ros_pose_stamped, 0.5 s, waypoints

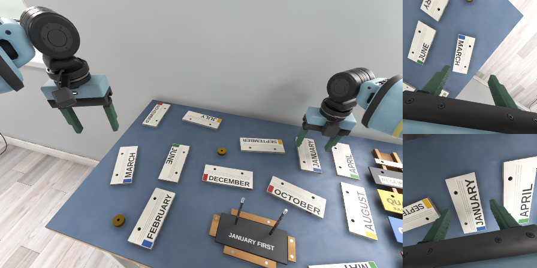R 631 -347 800, 1 1 -100, -23 -97 -1, 75. L 571 252 930, -1 0 -100, -9 100 0, 75. Base. Head 0 44. Camera 218 0 1244, 72 0 -69, 0 -100 0
right_pose: {position: {x: 0.6306, y: -0.3469, z: 0.8000}, orientation: {x: -0.993, y: 0.118, z: -0.002, w: 0.007}}
right_gripper: {position: 0.0750}
left_pose: {position: {x: 0.5707, y: 0.2522, z: 0.9301}, orientation: {x: 0.046, y: -0.999, z: 0.000, w: 0.005}}
left_gripper: {position: 0.0750}
base: {forward: 0.0000, left: 0.0000, turn_left: 0.000}
head: {pan: -0.002, tilt: 0.768}

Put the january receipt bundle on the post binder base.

right_pose: {position: {x: 0.6309, y: -0.3463, z: 0.7985}, orientation: {x: -0.993, y: 0.118, z: -0.002, w: 0.005}}
left_pose: {position: {x: 0.5724, y: 0.2549, z: 0.9247}, orientation: {x: 0.046, y: -0.999, z: -0.001, w: 0.003}}
base: {forward: -0.0002, left: 0.0003, turn_left: 0.000}
